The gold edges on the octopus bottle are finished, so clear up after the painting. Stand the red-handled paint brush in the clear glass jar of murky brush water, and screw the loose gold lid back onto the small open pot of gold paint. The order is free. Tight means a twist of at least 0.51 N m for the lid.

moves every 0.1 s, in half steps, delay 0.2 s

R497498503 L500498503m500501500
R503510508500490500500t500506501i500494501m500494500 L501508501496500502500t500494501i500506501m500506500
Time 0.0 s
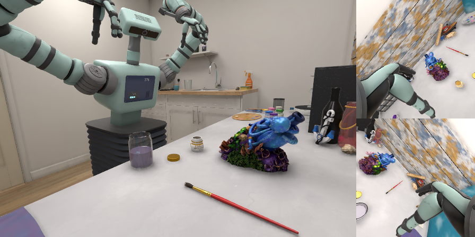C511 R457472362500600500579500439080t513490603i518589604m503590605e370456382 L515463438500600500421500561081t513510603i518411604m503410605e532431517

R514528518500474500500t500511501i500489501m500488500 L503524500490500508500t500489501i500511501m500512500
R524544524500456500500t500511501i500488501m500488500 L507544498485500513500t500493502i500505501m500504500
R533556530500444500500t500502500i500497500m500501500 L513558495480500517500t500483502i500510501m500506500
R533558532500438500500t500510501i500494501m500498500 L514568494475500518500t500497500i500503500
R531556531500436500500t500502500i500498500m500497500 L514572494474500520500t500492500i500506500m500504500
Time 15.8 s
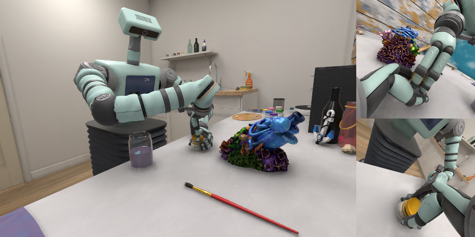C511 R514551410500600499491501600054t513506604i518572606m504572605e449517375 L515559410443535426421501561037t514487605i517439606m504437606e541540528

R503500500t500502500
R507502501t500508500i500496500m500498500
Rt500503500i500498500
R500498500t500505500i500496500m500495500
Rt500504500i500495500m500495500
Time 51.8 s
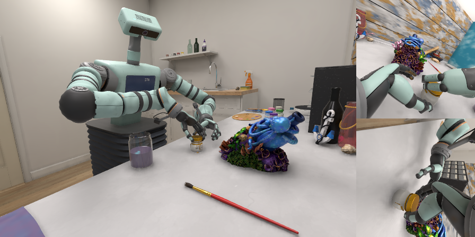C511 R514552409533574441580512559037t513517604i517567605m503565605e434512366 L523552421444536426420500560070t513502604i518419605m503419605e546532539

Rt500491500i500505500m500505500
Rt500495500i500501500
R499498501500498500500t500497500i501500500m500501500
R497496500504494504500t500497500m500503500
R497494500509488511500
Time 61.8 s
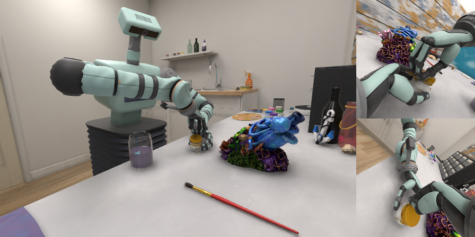C511 R515551411501600500577499564000t525547597i518546604m504550604e433494363 L514559410442535426421501562039t518484604i519432605m504433605e541540527

Rt493509495m501489495
hold
Ri499483492
hold
Rt493510495m500489496
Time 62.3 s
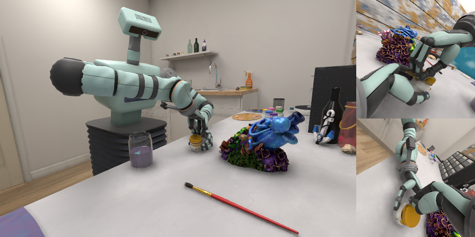C511 R515551411501600500577499564000t525547597i518545604m504549604e433494363 L514559410442535426422501562039t519484604i519432605m504433605e541540527

hold
hold
Rt493510494i499482491m500488495
hold
Rt493511494
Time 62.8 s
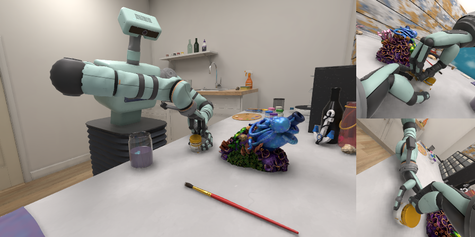C511 R515551411501600500577499564000t524547597i517545604m504548605e433494363 L514559410442535426421501562039t519484604i519432605m504433605e541540527

hold
hold
hold
hold
hold
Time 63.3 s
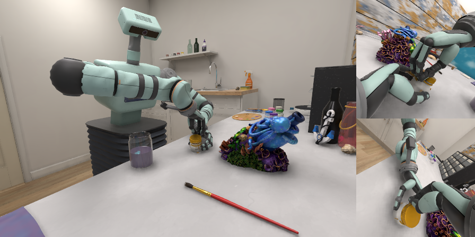C511 R515551411501600500577499564000t525547598i518544604m505548605e433494363 L514559410442535426421501562039t519485604i519432605m504433605e541540527

hold
hold
Rt491505498i499487494m499490496
Rt490497501i499492498m499493498
Rt490490503i499497500m499495499
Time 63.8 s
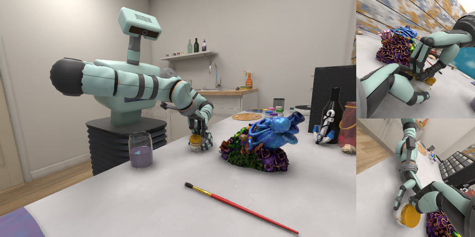C511 R515551411501600500577499564000t525547598i518544604m505548605e433494363 L514559410442535426421501562039t519485604i519432605m504433605e541540527

Rt491501499i499489496m501491496
Rt493511493i499482491m501488494
Rt494513493i499482490m501487493
Rt493513494i499482490
hold
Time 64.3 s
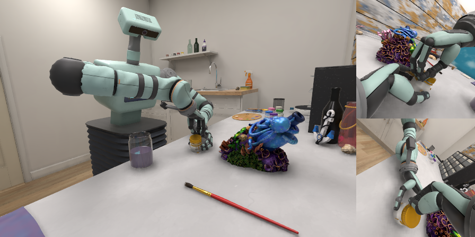C511 R515551411501600500577499564000t524546597i517544605m504548606e433494363 L514559410443536426421501562039t519484604i519432605m504433605e541540527

Rt492512493
Rt492512493
hold
hold
hold
